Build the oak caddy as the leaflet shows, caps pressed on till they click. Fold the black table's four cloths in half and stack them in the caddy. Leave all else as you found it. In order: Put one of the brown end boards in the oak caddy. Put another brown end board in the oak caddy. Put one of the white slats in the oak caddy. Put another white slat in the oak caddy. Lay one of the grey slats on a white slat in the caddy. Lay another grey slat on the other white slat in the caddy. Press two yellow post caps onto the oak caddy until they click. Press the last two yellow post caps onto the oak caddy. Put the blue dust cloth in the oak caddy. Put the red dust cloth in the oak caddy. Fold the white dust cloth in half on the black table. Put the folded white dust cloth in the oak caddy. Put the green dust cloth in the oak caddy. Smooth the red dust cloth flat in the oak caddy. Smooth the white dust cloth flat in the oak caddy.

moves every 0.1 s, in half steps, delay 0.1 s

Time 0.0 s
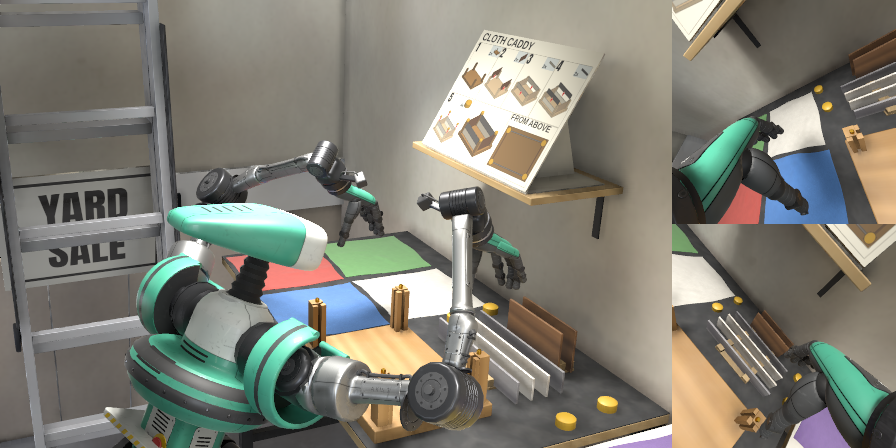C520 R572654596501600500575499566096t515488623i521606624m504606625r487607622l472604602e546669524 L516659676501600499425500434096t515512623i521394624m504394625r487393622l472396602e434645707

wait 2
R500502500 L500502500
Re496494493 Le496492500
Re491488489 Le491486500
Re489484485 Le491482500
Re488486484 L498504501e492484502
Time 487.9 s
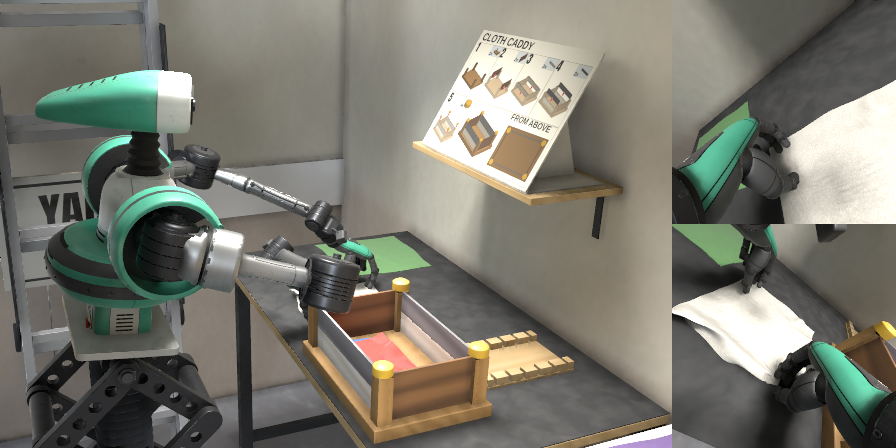C520 R491711672499600505592499539007t515536624i524560627m506557626r490540566l479539560e500647581 L519710726503600495408501460039t516480624i524426625m506426625r490460566l479461560e415637737

R486504483i498492497 L498504501
R487504484 Lt498501500
R490502487
R492502491i501503501 Lt499502500
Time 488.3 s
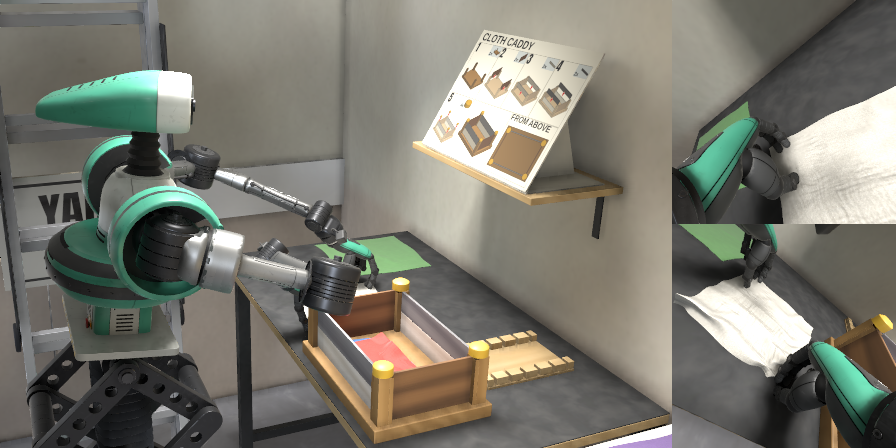C520 R488711669498600504592500539004t515536624i522553624m506558626r490540566l479539560e500647580 L518710726503600496408501460039t515480624i524426625m506426625r490460566l479461560e415637737

R494502494i501505502 L499506498
R495504496 Lm500497501
hold
hold
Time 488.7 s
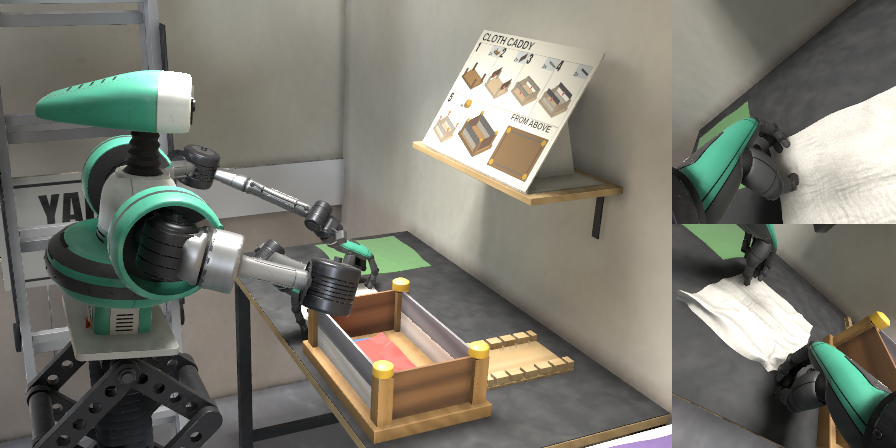C520 R486711668498600504592500539006t515536624i523556625m506559626r490540566l479539560e500647579 L518710726503600496408501460040t515481624i524426625m506426625r490460566l479461560e415637737

Rm500498499 Lm500496501
hold
Rm500498499
Rm500498500 Lm501496502
R500500500m500499500
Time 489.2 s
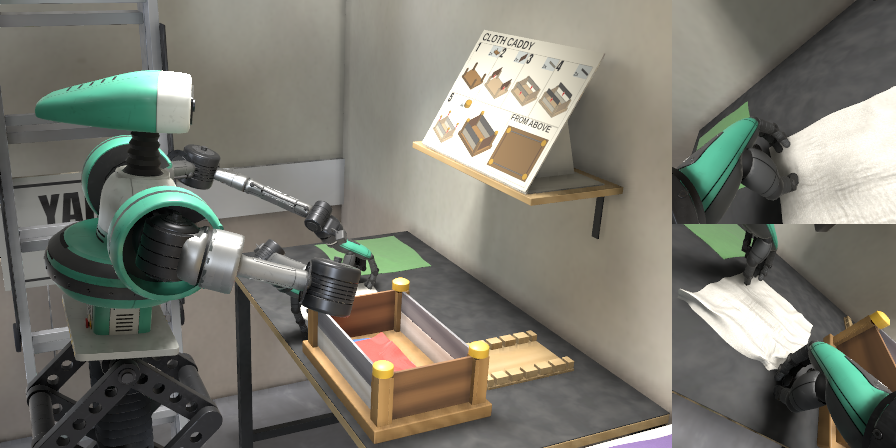C520 R486711667498600504592500539005t515537624i523557625m506557625r490540566l479539560e500648579 L518710726503600496408501460040t514481624i524426625m506426625r490460566l479461560e415637737

R502496499i501500500m500500501 Lt500502501
R502490499 L500506500
R501480497m500501500
R501472493502500499500 Lt500501500
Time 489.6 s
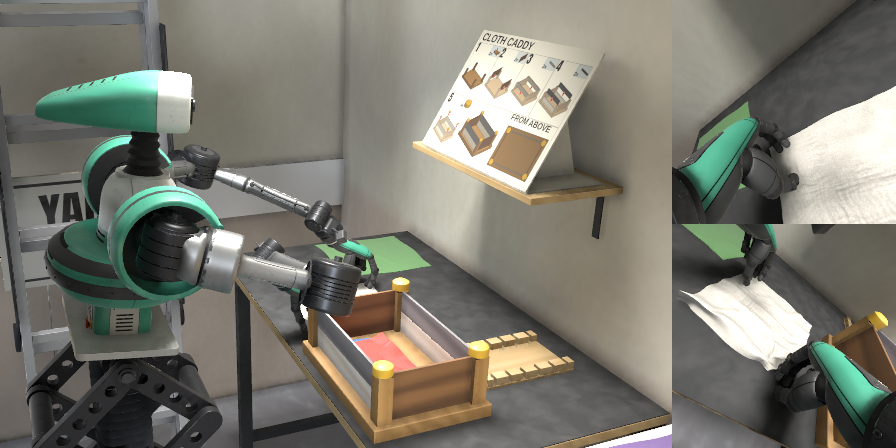C520 R486710667498600504592500539005t515537624i524557625m506557626r490540566l479539560e500647579 L519710726503600496408501460040t515481625i524426625m507426626r490460566l479461560e415637737

R501466490
R502466487 Lt501501500
R503468489
R502474492 Lm500495501
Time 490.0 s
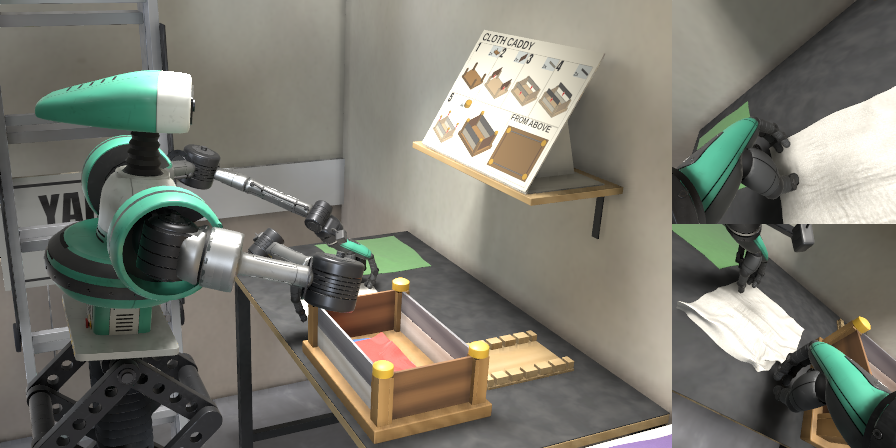C520 R486703665499600505592499539005t515537624i524557625m506557625r490540566l479539560e501644576 L519710726503600496408501460040t515481625i524426625m507426626r490460566l479461560e415637737

R503482494
R503490496
R502496499
hold
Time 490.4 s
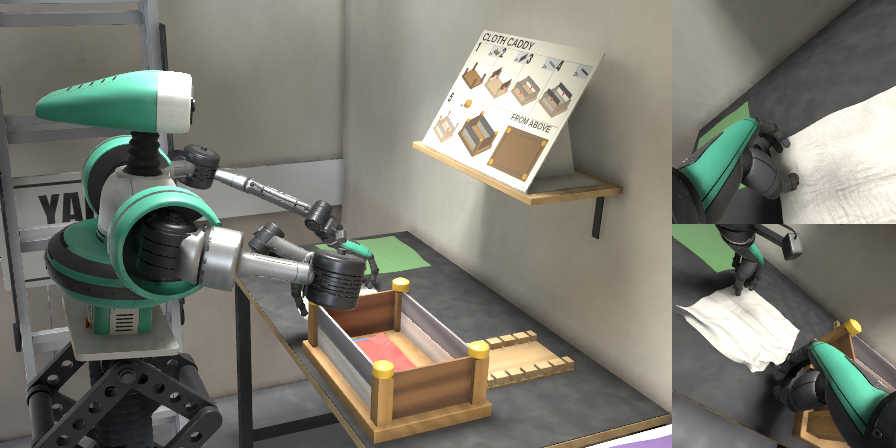C520 R487699663498600505592499539005t515537624i524557625m506557625r490540566l479539560e502642574 L518710726503600496408501460040t515481625i524426625m506426625r490460566l479461560e415637737

hold
R504500503t500497500i499503500m500503500 Lm500495501
R506500506t500491500i499509500m500508500
R509502509501500497500t500486500i500514500m500513500
R513502511502500495500t500483500i500517500m500517500
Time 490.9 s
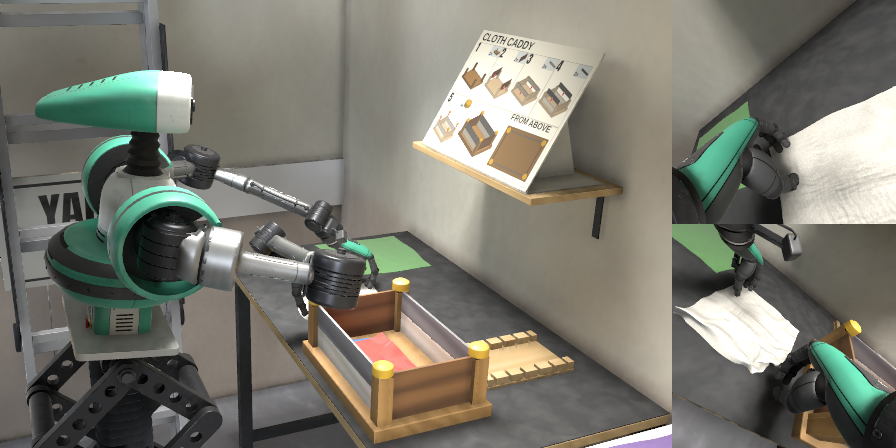C520 R487699664498600505592500539012t515534624i523560625m506560625r490540566l479539560e502642575 L518710726503600496408501460040t515481625i524426625m506426625r490460566l479461560e415637737

R515502515503500494500t500482500i500517500m500518500 Lt501502500
R517502518503500494500t500487500i500513500m500513500
R516502516503500494500t500492500
R518502515503502494500
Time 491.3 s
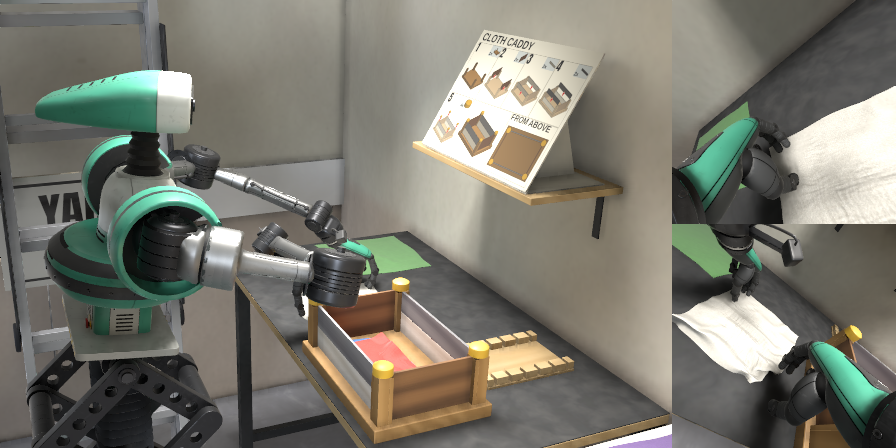C520 R490700667503600507592495539052t515513624i524581626m506581625r490540566l479539560e502642576 L518710726503600495408501460040t515481624i524426625m506426625r490460566l479461560e415637737

R518502515502502495500
R518502515502500495500
R519502517503500494500 Lt502501500
R516504516503500494500
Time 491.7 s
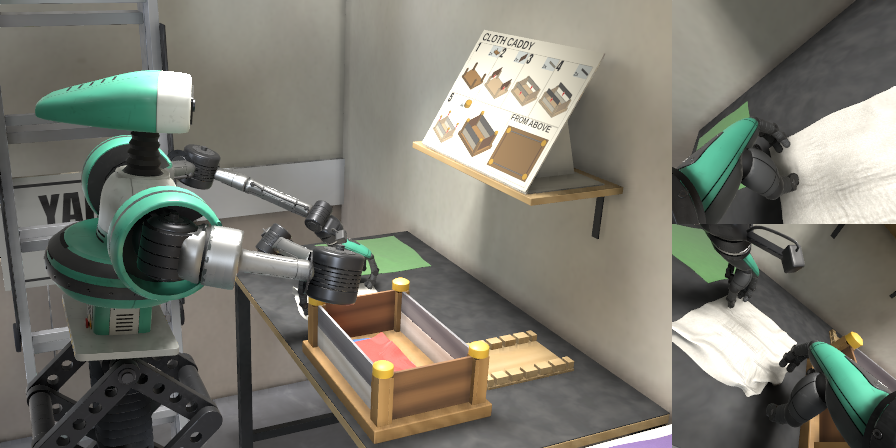C520 R494700671507599508592490538058t515510624i524583626m506583625r490540566l479539560e502642579 L519710726503600495408501460040t515481624i524426625m506426625r490460566l479461560e415637737

R515508515503500494500
R517510514503500494500
R517512514
R514516513503500496500
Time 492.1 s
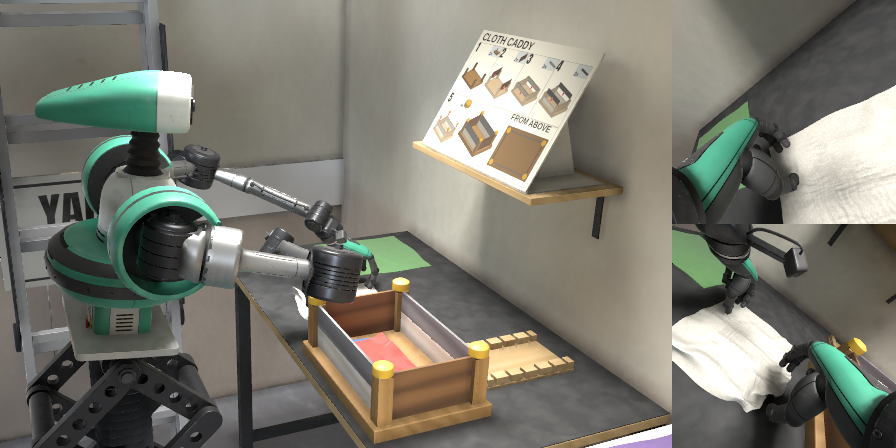C520 R498701674512599511591485538058t515510624i524583626m506583625r490540566l479539560e501642581 L518710726503600496408501460040t515481624i524426625m506426625r490460566l479461560e415637737

R514518508502500495500
R513518507502500495500e498500508 Lm501495502
R510516506503500496500e500492512
R507514505e501490511
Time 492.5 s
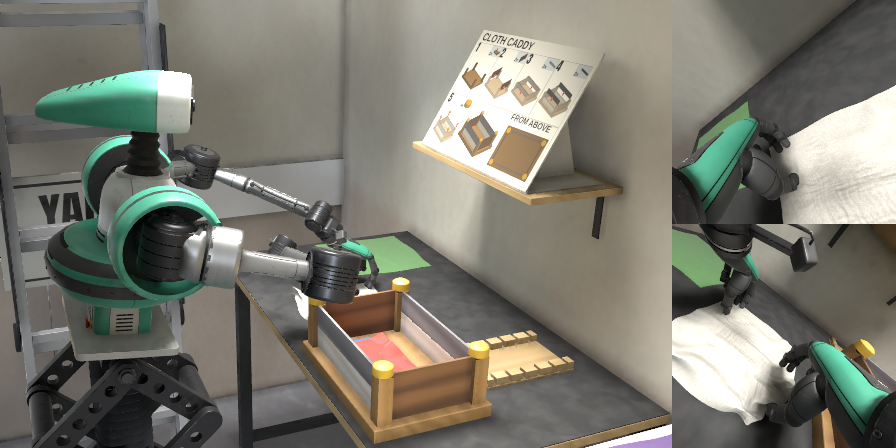C520 R501705676515598512591481538058t515510624i524583626m506583625r490540566l479539560e501643583 L518710726503600496408501460040t515481624i524426625m506426625r490460566l479461560e415637737

R506510503502500499500e499496507 Lm500494502
R505504504
R503502501 Lt500501500
hold
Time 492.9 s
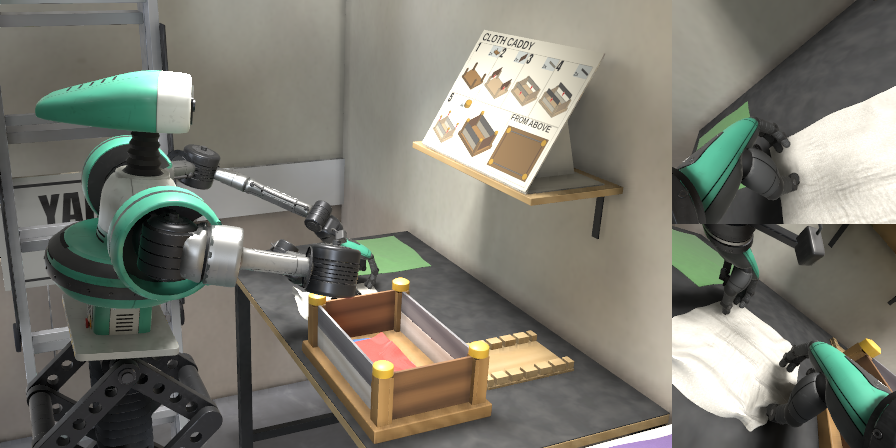C520 R502707677516598513591480537058t515510624i524583626m506583625r490540566l479539560e501642584 L518710726503600496408501460040t516481624i524426625m506426625r490460566l479461560e415637737

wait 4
Lt499500500
hold
hold
R502504499
R502508499
R500510500 Lt499500501
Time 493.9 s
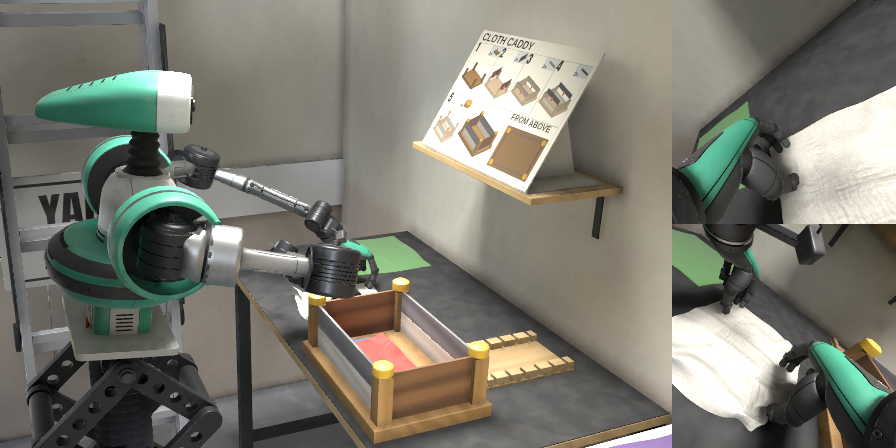C520 R502708677516598513591480537058t515510624i524583626m506583625r490540566l479539560e501642584 L518710726503600496408501460040t515481624i524426625m506426625r490460566l479461560e415637737

R500508500 L500504500
R500508500
R501506502 L500506500m501494501
hold
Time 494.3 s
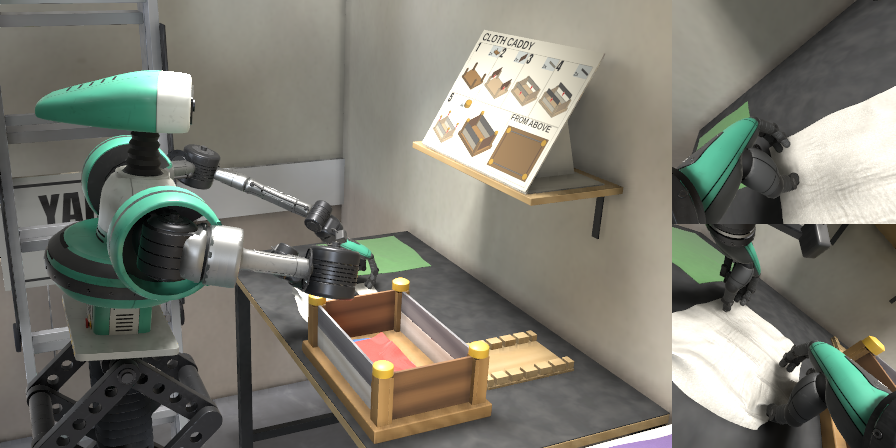C520 R502709677516598513591480537058t515510624i524583626m506583625r490540566l479539560e500643584 L518710726503600496408501460040t515480625i524426625m506425626r490460566l479461560e415637737

hold
R500504500 Lm500496501
Rt501500500 Lt499501499
hold
R499504498 Lt499502499m500497501
R495504496 Lt500501500
R493504492 Lt501500500
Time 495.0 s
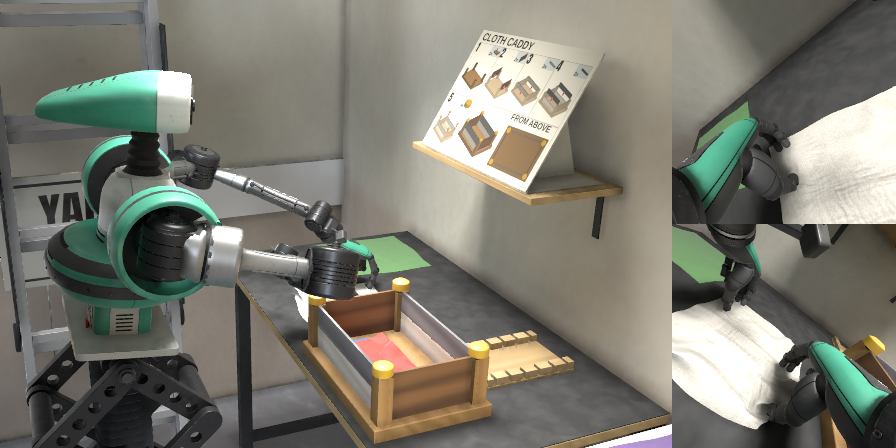C520 R502709677516598513591480537057t515511624i524583626m506583625r490540566l479539560e500643584 L518710726503600496408501460041t514481624i524426625m506424625r490460566l479461560e415637737

R490506490
R489506488t500497500 Lm500497501
R488506486t499495500
R488506486t499493501
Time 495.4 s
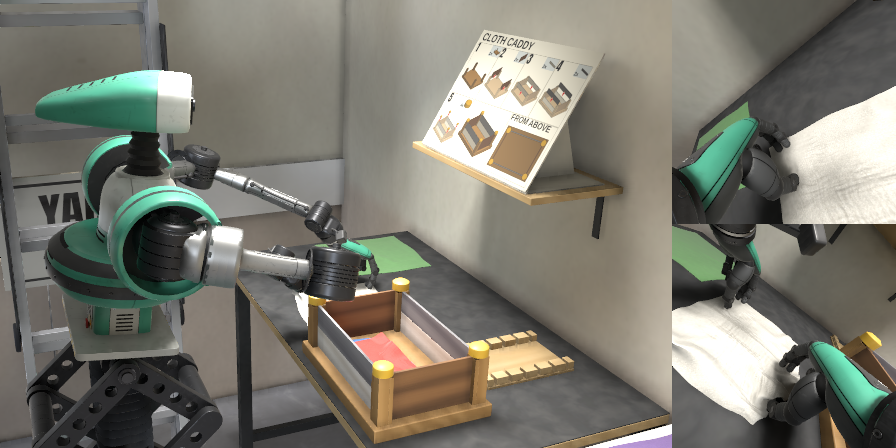C520 R500710675516598513591480537053t517515624i524583626m506583625r490540566l479539560e501643583 L519710726503600496408501460041t515481624i524426625m506425625r490460566l479461560e415637737

R486506487t498492501 Lm501498501
R486508487t497491500
R485510485t497489500
R485508485t497490500 Lt500499500m500498501
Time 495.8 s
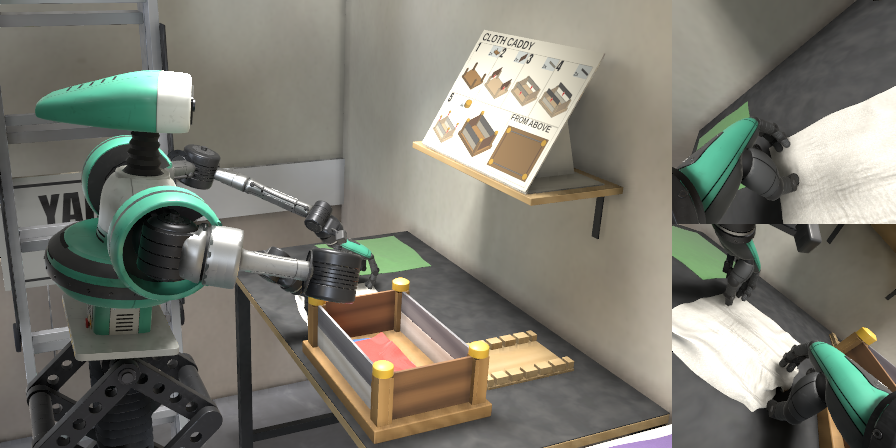C520 R498710672516598513591480537053t517515625i524583626m506583625r490540566l479539560e501643581 L519710726503600496408501460041t515481624i524426625m507425625r490460566l479461560e415637737

R487508484
R485510485t496489500
R485510485t496488499
R488510486497500499500t495487499 Lm500499501
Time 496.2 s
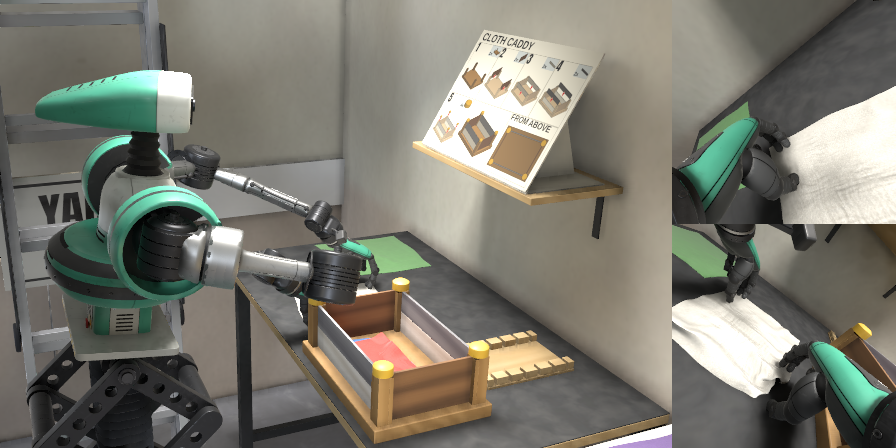C520 R496710670516598514591480537054t517515625i524583626m506583625r490540566l479539560e501643580 L519710726503600496408501460041t515481624i524426625m507425625r490460566l479461560e415637737

R490510490t495486499
R491508491t495486499 Lt500499501
Rt495486499
Lt500499500
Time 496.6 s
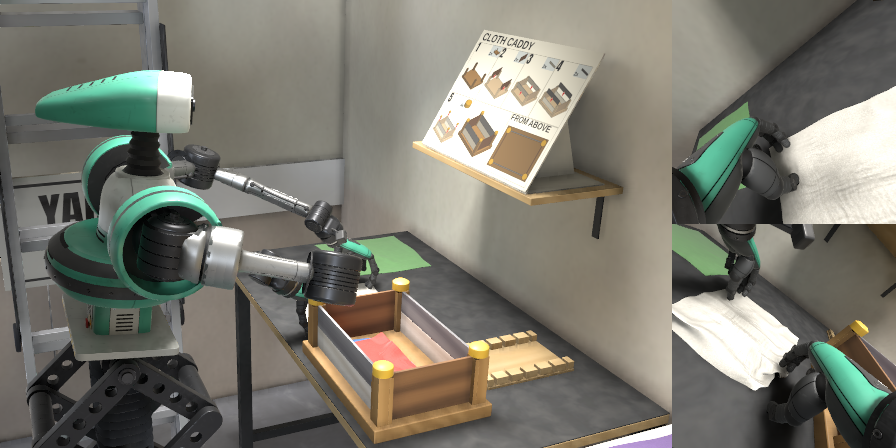C520 R494710668516598513591480537056t516512624i524583626m506583625r490540566l479539560e501643579 L519710726503600496408501460041t515481625i524426625m506425625r490460566l479461560e415637737

Rt495487500
hold
hold
Rt497491499 Lm500500501
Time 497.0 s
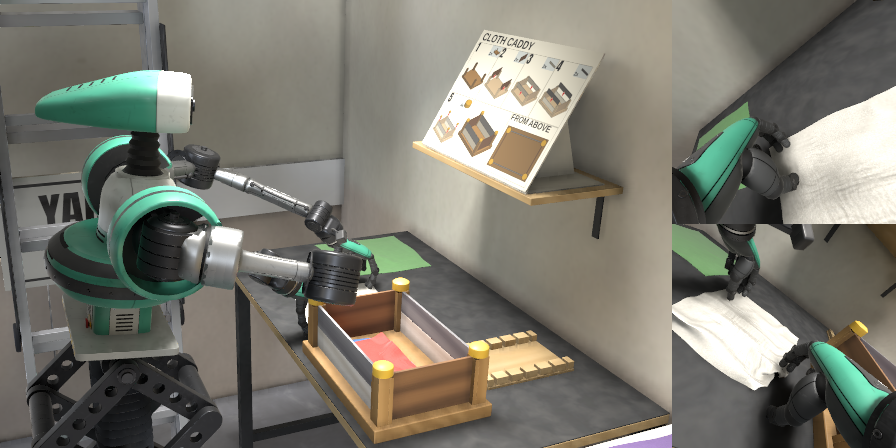C520 R494709668516598513591480537061t514507625i524583626m506583625r490540566l479539560e501643579 L519710726503600496408501460040t515481624i524426625m506425626r490460566l479461560e415637737

Rt498493499
R502502499
R501504497502500495500t498495499e501492506
R501504497503500489500t499498500e501488511 Lm499500500
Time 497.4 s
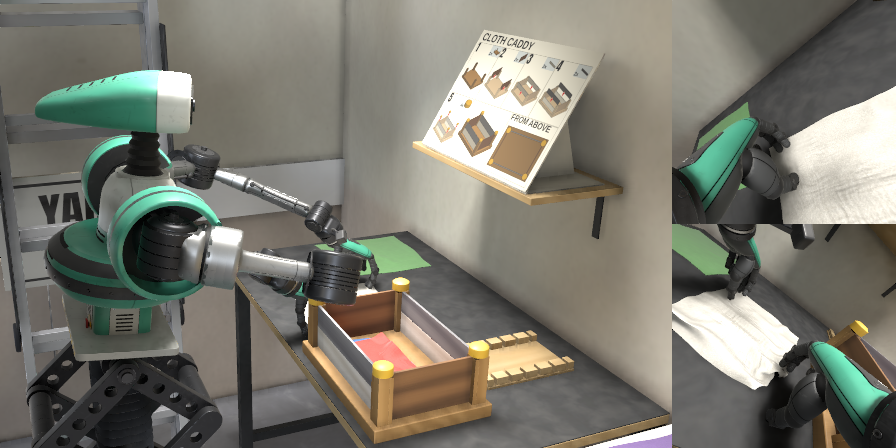C520 R494709668516598512591481537064t513504624i524583626m506583625r490540566l479539560e501643579 L519710726503600496408501460040t515480624i524426625m506425626r490460566l479461560e415637737

R503502496502498487500t500501500
R505500497501498486500t500502500e500484516
R509500500500500484500t499505500e499478523 Lt500501500
R513500502502500483500t498507500e498484522 Lm501500500
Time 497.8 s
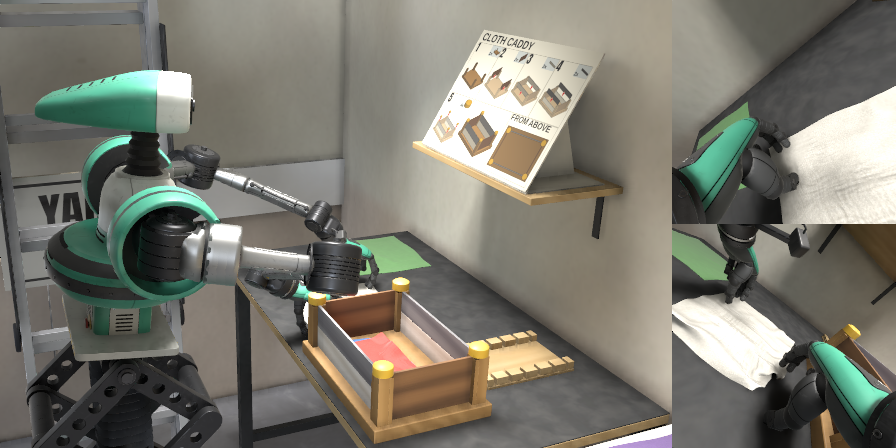C520 R494708668524596515588472537066t515502624i524583626m506583625r490540566l479539560e501640582 L519710726503600496408501461040t515480624i524426625m506425625r490460566l479461560e415637737

R513500502502500483500t499508500e498486522
R513500502501500486500t500509500e497480527
R512500505501500486500t500507500e496476530 Lm500501500
R512500505501500486500t500504501e494476531
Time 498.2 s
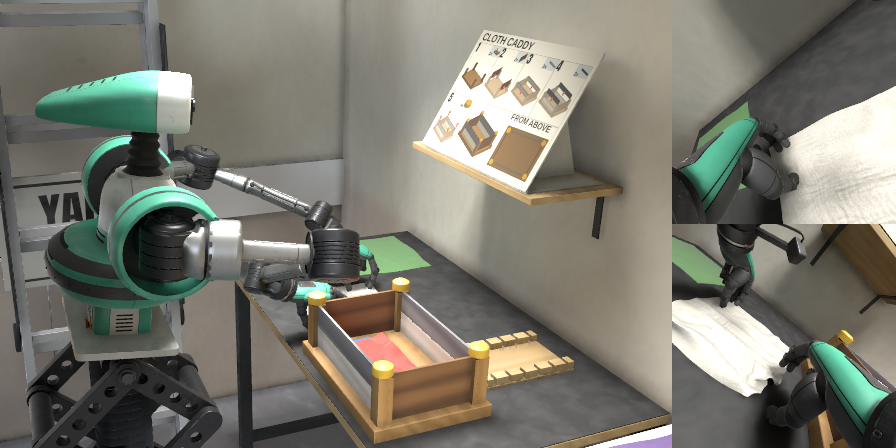C520 R497708668534593515585462537059t514510624i524583626m506583625r490540566l479539560e501636586 L519710726503600496408501460040t515480624i524426625m506425625r490460566l479461560e415637737

R509498504501500486500t501501501e493478529
R509496504502500487500t501499501e491480528
R512498505500500488500e491484525
R510500506501500490500e493490520
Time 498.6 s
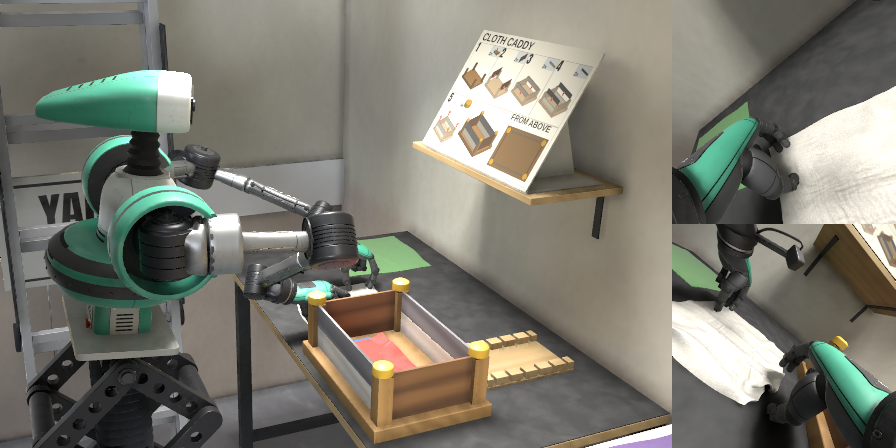C520 R499707669543589517581454536057t515511625i524583626m506583625r490540566l479539560e500631592 L519710726503600495408501460040t515481624i524426625m506425625r490460566l479461560e415637737

R507502505501500493500e495494516
R510502506502502495500t501500500e494498515
R511504508e496498509
R514504508t502500499e497500504
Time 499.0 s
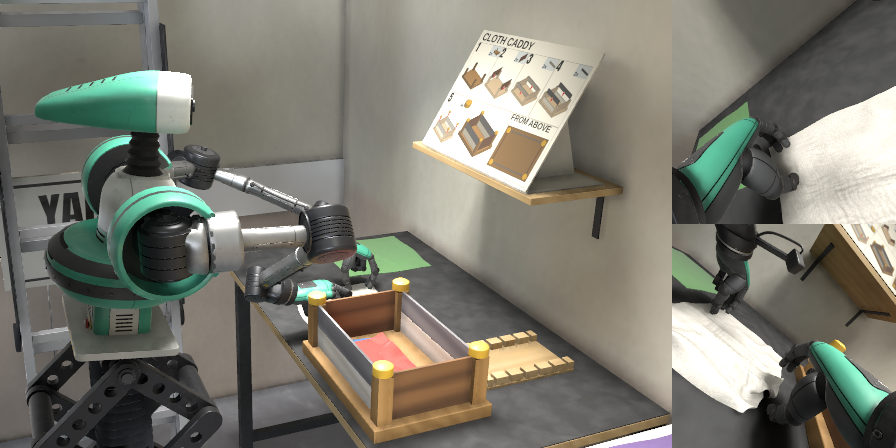C520 R501707670547587517579450536058t514510625i524583626m506583625r490540566l479539560e499629596 L519710726503600496408501460040t515481624i524426625m506425625r490460566l479461560e415637737

R511504508
R511504508
R509504509 Lm500502500
R509504509
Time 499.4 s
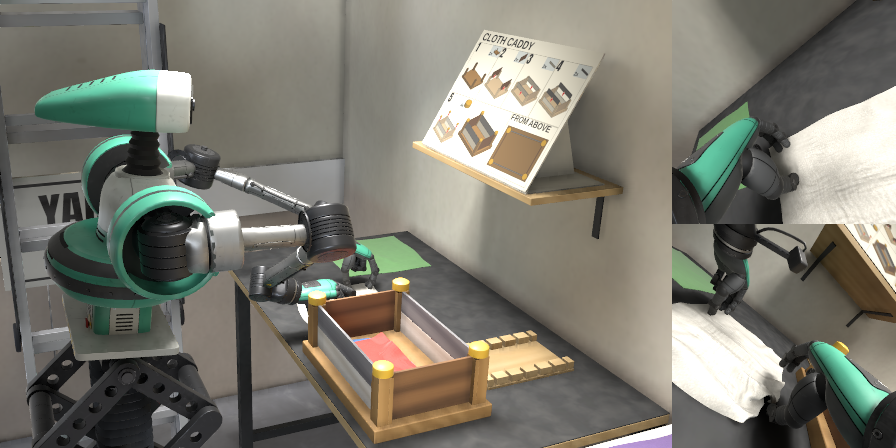C520 R503707672547586517579450536058t514510624i524583626m506583625r490540566l479539560e498628597 L519710726503600495408501460040t515481624i524426625m506425625r490460566l479461560e415637737

R509504509t502501501
R510504510
R509504511
R508504509
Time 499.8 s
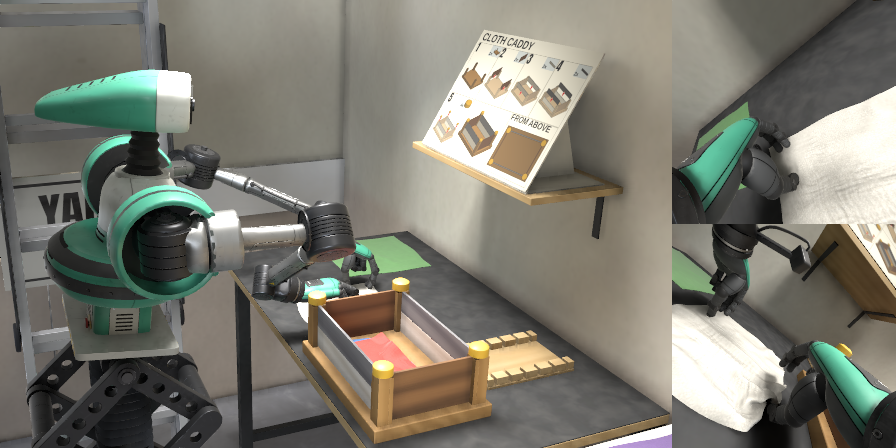C520 R505707674547587517579450536058t514511624i524583626m506583625r490540566l479539560e498628597 L519710726503600496408501460040t515481624i524426625m506425625r490460566l479461560e415637737

R507504508t503500501 Lm501502501
R504504507 Lt499501500
hold
Rt504500500 Lm500502500
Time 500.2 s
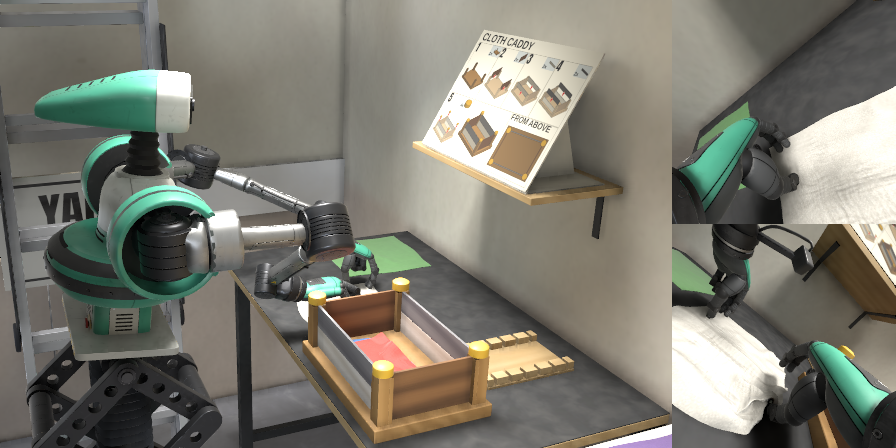C520 R506707675547587517579450536058t514510625i524583626m506583625r490540566l479539560e498628598 L519710726503600496408501460040t515481624i524426625m507425626r490460566l479461560e415637737

Lt501500500
hold
Rt504499500
Rt504499500
Lm500502499
R504502503
R505500504t504499500
R507496508
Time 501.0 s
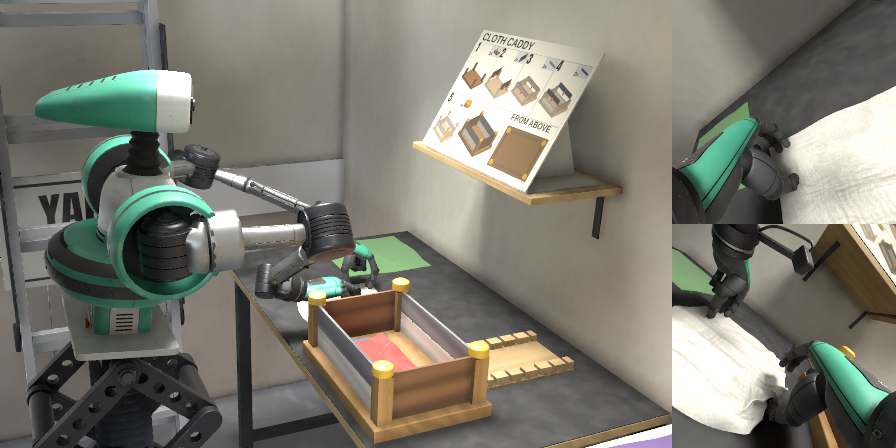C520 R506707675547587517579450536058t516511624i524583626m506583625r490540566l479539560e498628598 L519710726503600496408501460040t515481624i524426625m507426625r490460566l479461560e415637737

R505492509
R505490509t499500500 Lm499501500
R507488508t497500500 Lt500499500m499500500
R507488508
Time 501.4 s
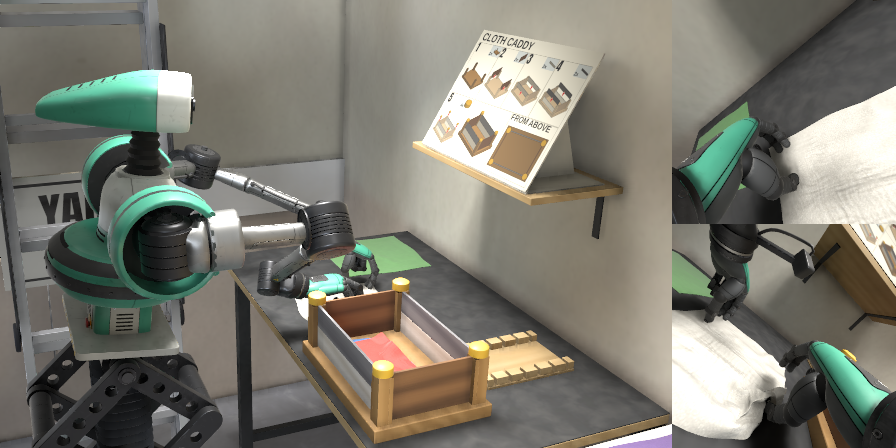C520 R507706677548586517579450536058t518510624i524583626m506583625r490540566l479539560e498628598 L519710726503600495408501461040t515481624i524426625m506426625r490460566l479461560e415637737

R507488508
R505488509 Lm500500501
R505488509
R504490507
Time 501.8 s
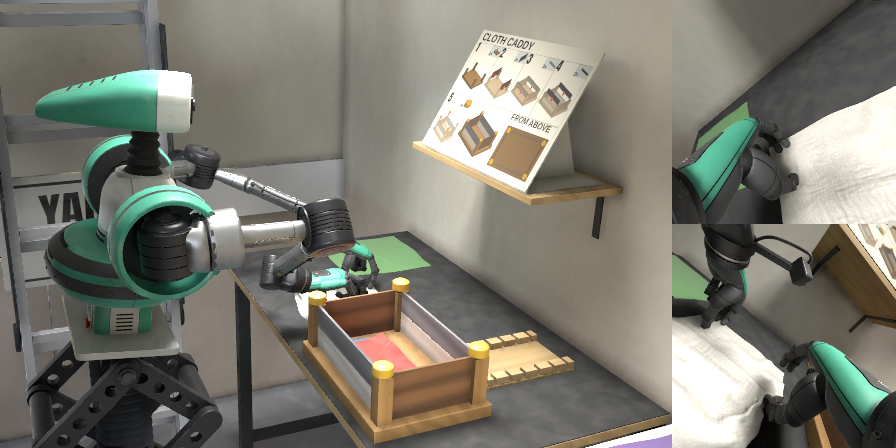C520 R509703679547586517579450535058t515510624i524583626m506583625r490540566l479539560e498626598 L519710726503600495408501461040t515481624i524426625m506426625r490460566l479461560e415637737

R505492504
R504496503 Lm501499501
R501498502
hold
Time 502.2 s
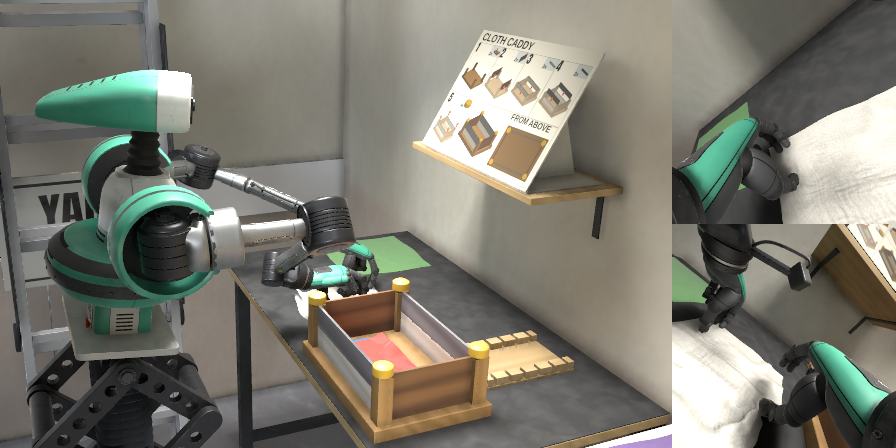C520 R509702679548586517579450536058t515510624i524583626m506583625r490540566l479539560e498625598 L519710726503600496408501460040t515481624i524426625m506426625r490460566l479461560e415637737

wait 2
R504498503 L498506501498502501500m500498500
R505496504 L498506501496502500500
R507494508 L498506501493500499500t500499501
R509494511 L497504504492500498500m500498501
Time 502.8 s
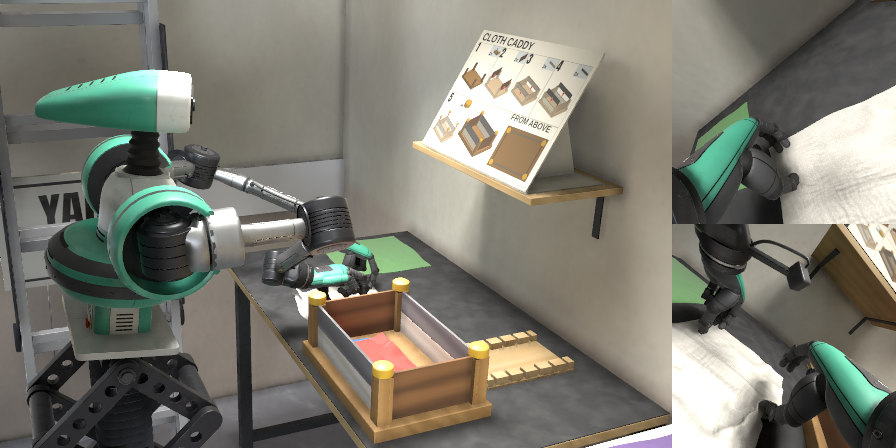C520 R510701680548586517579450535058t515510624i524583626m506583625r490540566l479539560e498625598 L519710726503600494408501461040t515481624i524426625m506426625r490460566l479461560e415637737

R510492513 L497504504492500498500
R510492513498500501500 L497506504491500496500
R511492512 L497506504489500497500
R511492515 L497506504489498497500t500500499m500498501
